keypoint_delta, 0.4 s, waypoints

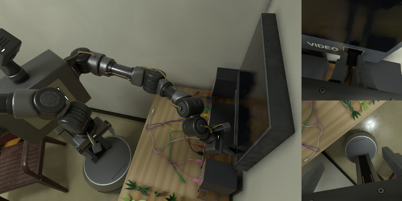R -278 617 259, 0 100 0, -66 0 -75, 110. L 239 744 259, 73 65 -22, -30 0 -96, 19. Base. Camera 1084, -11 80 59, 99 13 0

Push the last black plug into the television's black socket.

R499500500 L498500500496499485505499513 B500500500
